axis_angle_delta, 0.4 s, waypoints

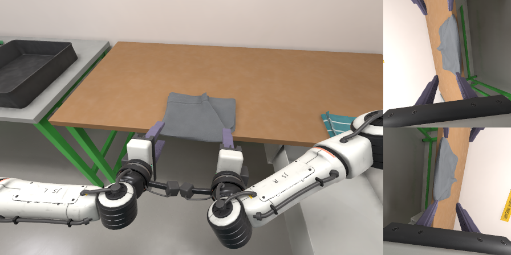R 463 -100 903, 92 -14 -37, 37 -5 93, 57. L 490 94 906, 92 -13 -37, -37 5 -93, 55. Base. Head 0 49. Camera 148 0 1327, 66 0 -75, 0 -100 0

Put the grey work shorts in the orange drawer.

right position: 3.2 -1.0 -9.6; rotation: -0.13 -0.98 0.18 12.0
left position: 3.3 0.0 -9.6; rotation: -0.12 -0.98 0.14 11.9
base: 0.0 0.0 0.0
